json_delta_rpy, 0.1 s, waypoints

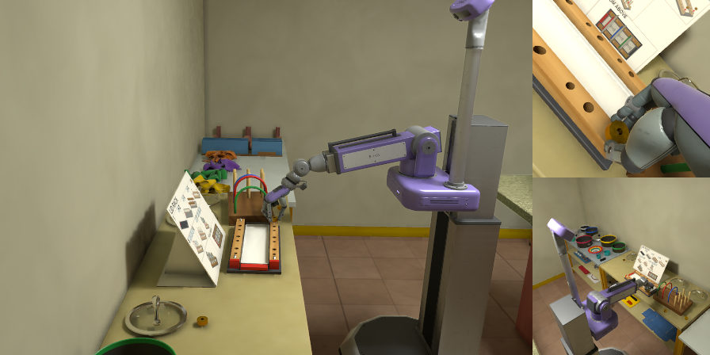R 635 71 902, -1 0 -100, 97 22 -1, 23, tips 16 28 122, 24 65 123, 6 67 123, -8 28 65, -17 31 56. Base. Camera 740 1984 1659, -3 -96 -29, -100 3 2

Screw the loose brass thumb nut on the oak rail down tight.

{"arm": {"position": {"x": -0.5, "y": -0.3, "z": 0.5}, "rotation": {"roll": -0.5, "pitch": -0.5, "yaw": -24.5}, "grip": 0.10, "thumb": {"thumb_x": -1.0, "thumb_y": 11.0, "thumb_z": -3.0}, "index": {"index_x": -1.7, "index_y": -9.0, "index_z": -2.0}, "middle": {"middle_x": -0.5, "middle_y": -6.7, "middle_z": -2.1}, "ring": {"ring_x": -0.1, "ring_y": 0.1, "ring_z": -2.1}, "little": {"little_x": 0.9, "little_y": 0.2, "little_z": 1.5}}}
